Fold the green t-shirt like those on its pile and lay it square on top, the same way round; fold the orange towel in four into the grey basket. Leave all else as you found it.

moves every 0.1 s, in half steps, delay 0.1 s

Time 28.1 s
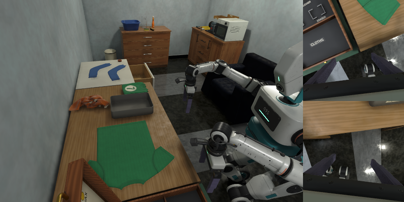C536 R564676482500600500501500600128e622621528 L565675353500600500501500600128e630619317

hold
R494490510500500502500 L495490505500498502500
R487474522500500508500 L489474513499496506500
R480460534499500513500 L482460521499494511500
R475452541499500515500 L480454526497494513500
R472446546501500514500 L474448527497492513500
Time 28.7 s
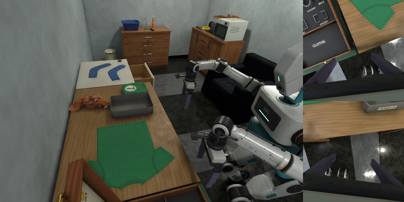C536 R561670487493600500501501600128e624619530 L562669357494600499497501600128e629617319

R469440551502500516500 L472440529498490515500
R466436556500500518500 L471436532498490517500
R465432558499500521500e522478513 L469434534498492517500e497464532
R465432558501500520500e521476511 L469434534498492517500
R465430558501500520500 L469432534498490519500
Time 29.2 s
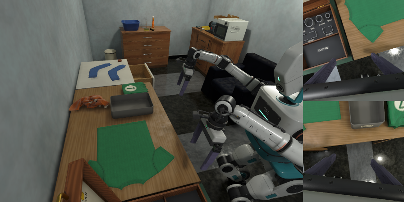C536 R552652502477597500501500600128e629615534 L554652365480598496489502599128e627609327

R464432556500500518500 L469434532498490519500
R466434556500502518500 L471436532498490517500
R469438551500500518500 L473440531498492515500
R470442546500500518500 L474444527498492515500
R473450542501500514500 L477452524499492513500
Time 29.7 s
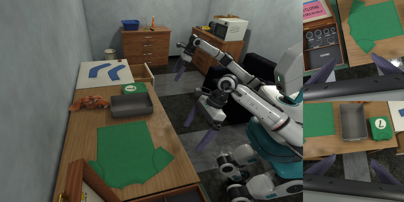C536 R543634517460592499500501600128e632610535 L547634374465593492480501598128e626601338

R478458536503500512500 L482458521499494511500
R485470522500502510500 L489472513500496508500
R494488510 L495488505
hold
hold
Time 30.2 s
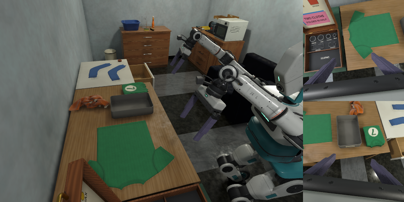C536 R539626524453588500501500600128e633608533 L543626378459591490475500597128e625598345

hold
B503500495
R500500500 B510500484
B520499469
R499502504 L497502503 B530499454
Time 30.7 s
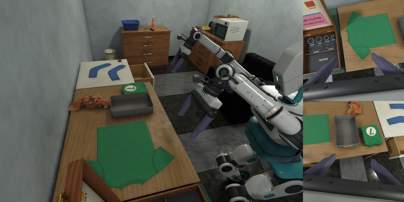C536 R539626527453588501503500600128e633608535 L541626381459591491477499597128e622598346

L497502505 B537498442
R500502502 L497502505 B541498435
L499500502498502500500 B543497431
L500500502 B543497431
L500500502500500500500 B541497435
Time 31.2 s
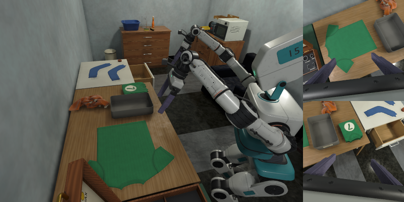C536 R546626567454588513528500596128e639608549 L511626425458591501503500600128e586598368

B536498444
L501500498 B528499455
B519500468
L501498496 B510500484
R497498497 L501498494e505494495
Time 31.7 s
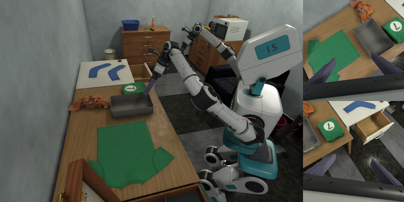C536 R557626593457588520544501590128e646608560 L498627459459591508520500598128e558598393

hold
hold
hold
hold
hold
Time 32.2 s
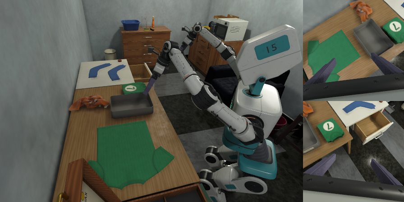C536 R557626592458588521544500590128e645608560 L498626459459591509520500598128e558597393

hold
B502500503
B507500512
B515500524
R495502497 L498502499 B522501536
B529501547
R495500497 L499500496 B534502556
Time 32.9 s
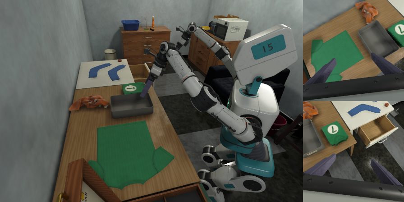C536 R541626587456588518538500592128e632608561 L491626450458591506514500599128e556597389

B539502563
L498502499 B542503569
B545503574
R500500498 L500502498 B546503576
B546503575
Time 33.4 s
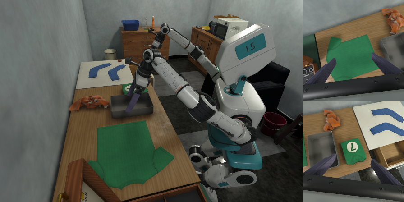C536 R486626561453588506514500599128e581608557 L473626415458591495489500599128e550597372

B544503573
B542503570
B539503564
B534502557
R500498502 L500498502 B529501548
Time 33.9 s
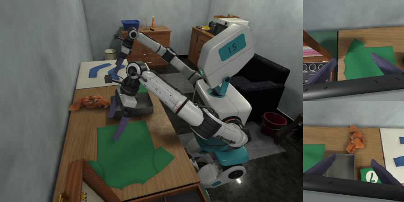C536 R436626516454588494487500599128e528608539 L462627373461591484462500593128e549597352

R503498503 B523501538
B516501526
L500500502 B508500514
R503498505 L501498504
hold
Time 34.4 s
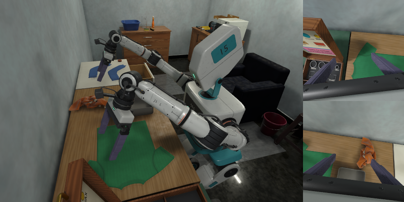C536 R417626491455588488474500597128e506608526 L462627352464591480450500587128e551597343

hold
hold
hold
hold
R515500492502494500497 L512500507500508498497
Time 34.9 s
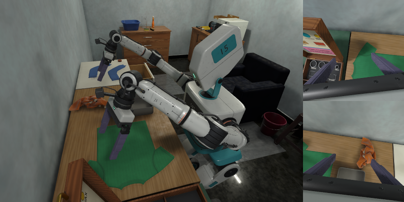C536 R418626492454588487474500597128e506608527 L462626353463591479451500587128e551597344

R528502487503488497493 L525502517499516496493
R535502483505484497500 L530502520499518496500
R537504483505482495489 L530504521499520494494
R539506482505482495500 L532506523500522492500
R540508480505480495496 L536508522500522492495
